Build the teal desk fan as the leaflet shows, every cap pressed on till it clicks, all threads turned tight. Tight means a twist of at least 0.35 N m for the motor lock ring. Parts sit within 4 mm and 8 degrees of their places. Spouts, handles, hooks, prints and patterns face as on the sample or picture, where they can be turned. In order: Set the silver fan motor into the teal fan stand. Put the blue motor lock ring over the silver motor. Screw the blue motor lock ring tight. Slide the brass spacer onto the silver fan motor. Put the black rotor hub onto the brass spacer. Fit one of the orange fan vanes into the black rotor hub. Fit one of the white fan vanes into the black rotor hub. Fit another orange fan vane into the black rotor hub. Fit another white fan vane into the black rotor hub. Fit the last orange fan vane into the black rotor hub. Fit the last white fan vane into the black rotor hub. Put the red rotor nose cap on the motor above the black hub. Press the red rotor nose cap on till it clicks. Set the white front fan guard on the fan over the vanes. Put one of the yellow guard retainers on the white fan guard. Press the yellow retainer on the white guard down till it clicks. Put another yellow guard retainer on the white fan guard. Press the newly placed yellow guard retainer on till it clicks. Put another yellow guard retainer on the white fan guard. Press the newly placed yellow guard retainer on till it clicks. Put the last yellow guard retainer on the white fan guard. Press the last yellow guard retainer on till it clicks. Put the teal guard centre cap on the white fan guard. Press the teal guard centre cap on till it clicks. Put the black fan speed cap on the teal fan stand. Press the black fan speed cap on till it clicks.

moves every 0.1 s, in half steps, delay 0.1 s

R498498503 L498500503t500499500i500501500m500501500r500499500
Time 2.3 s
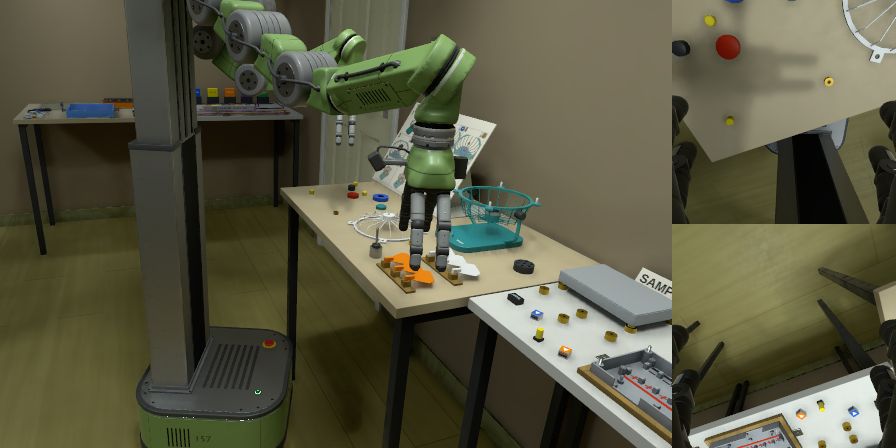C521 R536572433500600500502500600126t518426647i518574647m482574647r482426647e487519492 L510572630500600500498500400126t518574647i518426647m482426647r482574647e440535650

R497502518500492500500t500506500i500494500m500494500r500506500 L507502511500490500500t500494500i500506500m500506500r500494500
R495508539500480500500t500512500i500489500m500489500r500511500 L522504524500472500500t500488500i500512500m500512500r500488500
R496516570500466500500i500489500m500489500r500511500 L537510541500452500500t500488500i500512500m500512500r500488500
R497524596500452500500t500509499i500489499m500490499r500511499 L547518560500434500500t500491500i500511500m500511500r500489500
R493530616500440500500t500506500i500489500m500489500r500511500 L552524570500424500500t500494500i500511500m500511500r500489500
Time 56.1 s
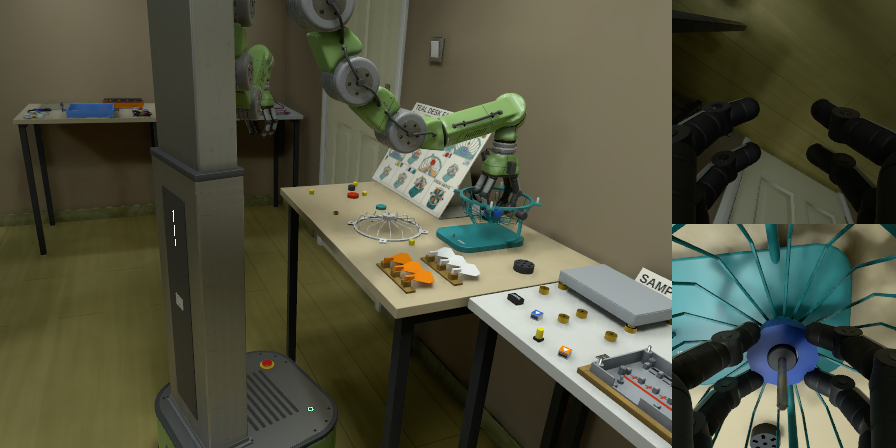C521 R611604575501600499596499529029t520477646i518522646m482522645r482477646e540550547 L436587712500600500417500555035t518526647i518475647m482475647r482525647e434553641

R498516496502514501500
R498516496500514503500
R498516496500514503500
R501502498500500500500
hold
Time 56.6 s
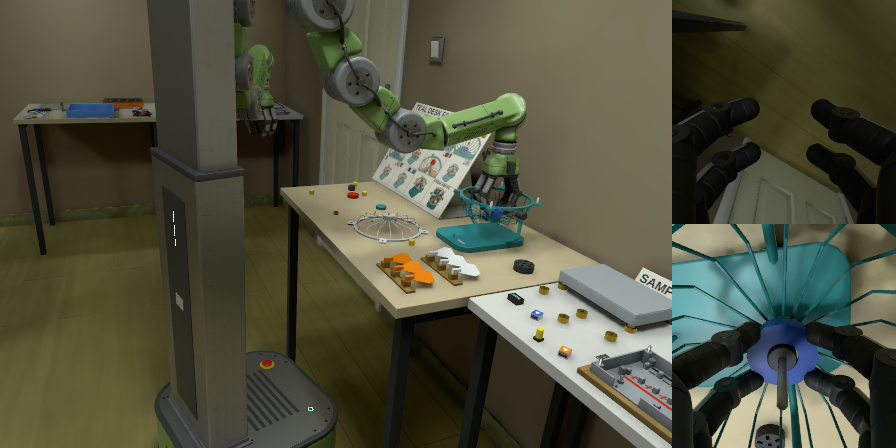C521 R611603575501600499596499527029t520478646i518522646m482522645r482477646e540550547 L437587712500600500417500555035t518526647i518475647m482475647r482525647e434553641

hold
hold
hold
R501500496t499516495i500479492m500479493r500522492
R501498496t500505499i500493498m500493498r500508498
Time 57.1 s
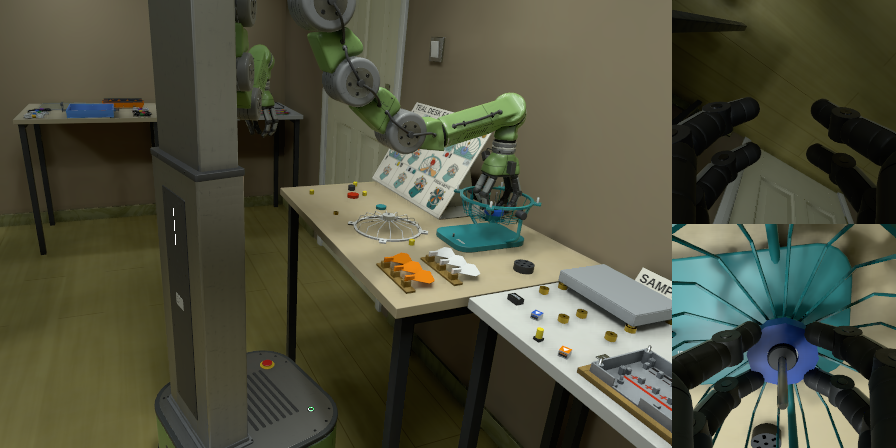C521 R612603575501600499596499528028t520478646i518522646m482522645r482477646e539550547 L437587712500600500417500555035t518526647i518475647m482475647r482525647e434553641

Rt500499500i500501500m500501500r500499500
R500498497t500499500i500501500r500499500
R500496497t500499500i500501500m500502500r500498500
R500492497t500498500i500502500m500502500r500498500
R500484497t499495500i500507500m500506501r500494500
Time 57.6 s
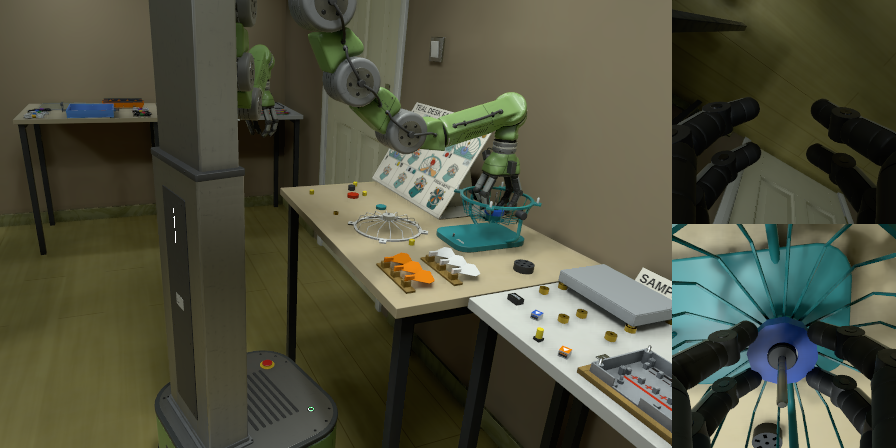C521 R612602574501600499596499527035t520474646i518525646m482525645r482473646e540550547 L437587712500600500417500555035t518526647i518475647m482475647r482525647e434553641

R498472499t499493500i500508500m500507501r500493500
R498458499r500495500
R498448499t499497500i500503500
R498444499m500502500
R498446499
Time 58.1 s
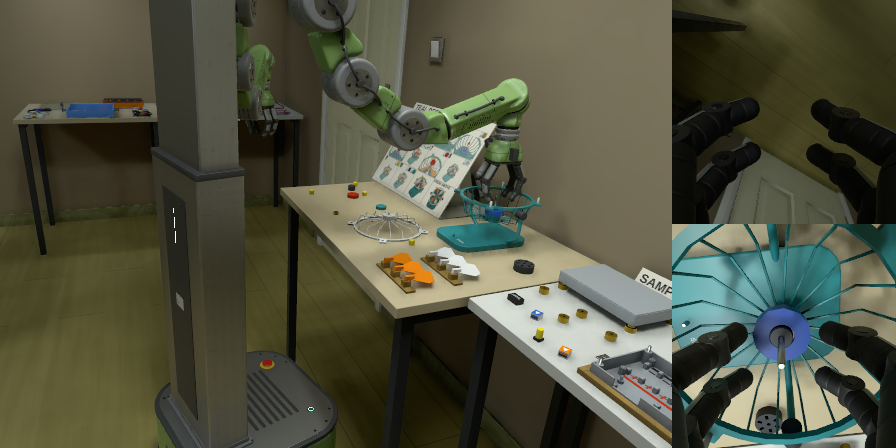C521 R612592574502600499596499526048t519468646i518532646m482531646r482468646e541548548 L437587712500600500417500555035t518526647i518475647m482475647r482525647e434553641

R498464499
hold
hold
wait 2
Rt500494502i500506502m500506502r500494502
Rt500482504i500519504m500520504r500480504
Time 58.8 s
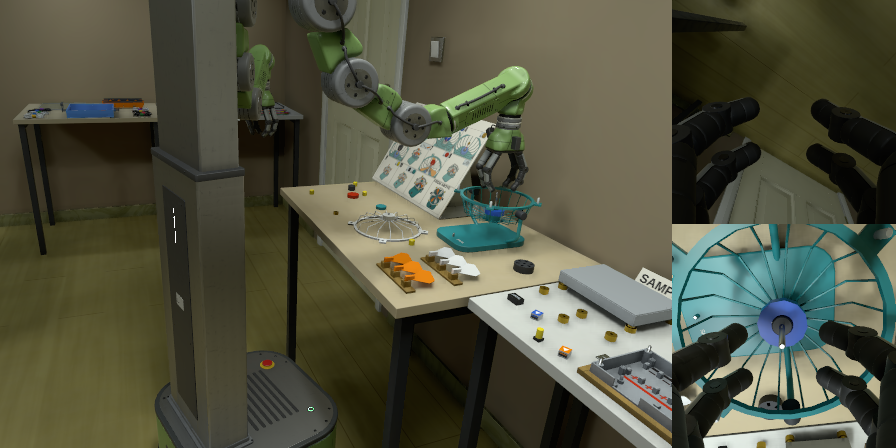C521 R612588575501600499596499526048t518468646i518532646m482532646r482468646e542546548 L437587712500600500417500555035t518526647i518475647m482475647r482525647e434553641

Rt500469502i500533502m500533502r500467502
Rt500465498i500535498m500535498r500465498
Rt500476497i500525496m500525496
Rt500487497
hold
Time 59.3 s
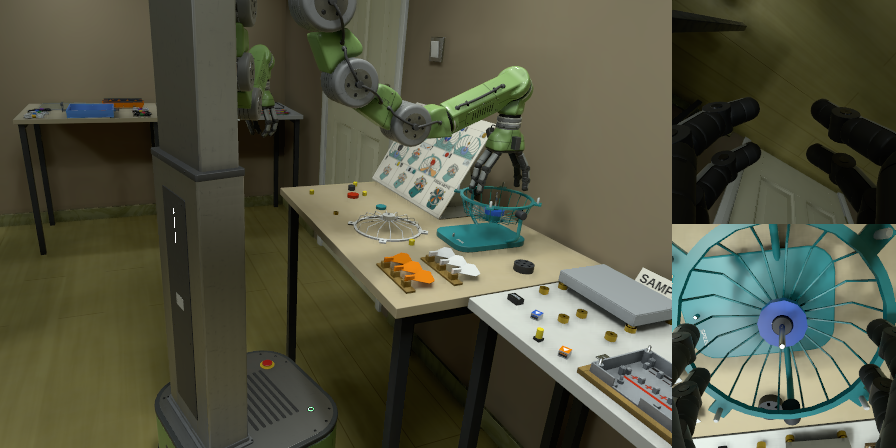C521 R612588575501600499596499526126t519428647i518571647m482571647r482429648e542546548 L437587712500600500417500555035t518526647i518475647m482475647r482525647e434553641

hold
Rr500499500
R497496498500498500500t500506500i500497500m500497500r500502500
R489482501500486500500t500512500i500491500m500491500r500508500
R474468508500472500500t500512500i500488500m500488500r500511500
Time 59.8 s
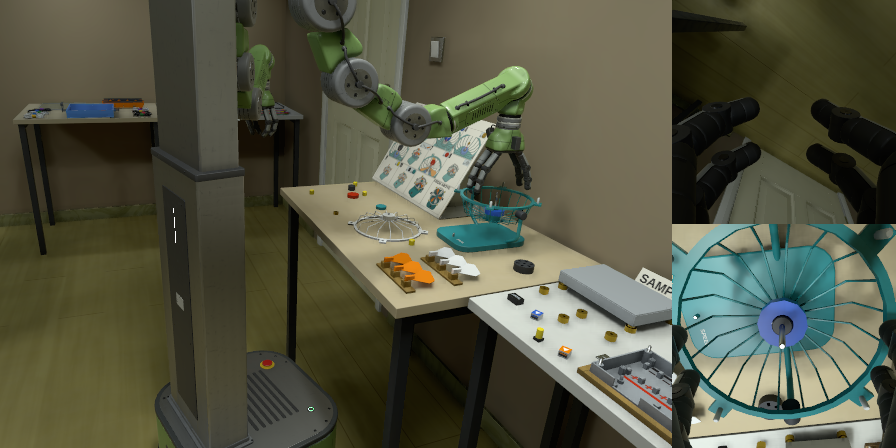C521 R611586575501600499595499530122t519432647i518570647m482570647r482430647e541546548 L437587712500600500417500555035t518526647i518475647m482475647r482525647e434553641

R445468518500452500500t500510500i500489500m500488500r500511500
R417478529502436501500t500507500i500489500m500489500r500510500
R396492536502426501500t500505500i500489500m500489500r500510500
R388504537499420502500t500504500i500489500m500488500r500510500
R385516540499418502500t500505500i500489500m500489500r500510500
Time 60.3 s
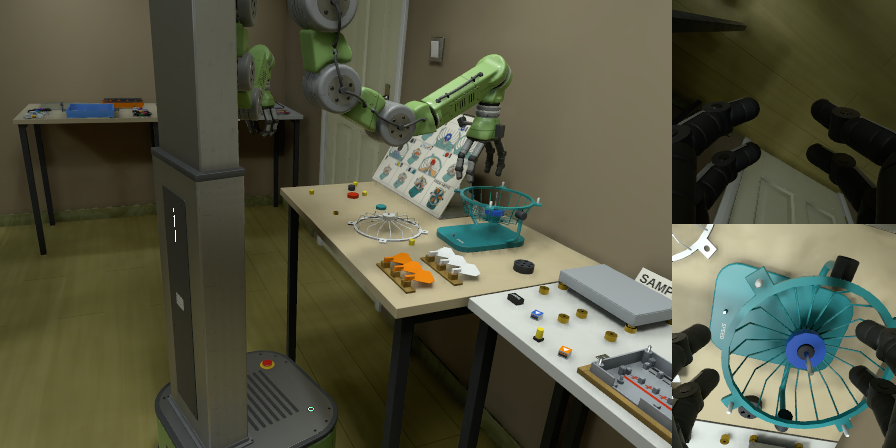C521 R593582581502600501570498571094t519443647i518554647m482554647r482445647e526548547 L437587712500600500417500555035t518526647i518475647m482475647r482525647e434553641

R388522540499418502500t500507500i500489496m500488496r500511499
R389526538500418503500t500508500i500488492m500488491r500511495
R388530537499416504500t500508500i500488486m500488485r500511490
R389532535499418502500t500508496i500488487m500489487r500512485
R389534535499418502500t500509493i500490491m500490492r500511488
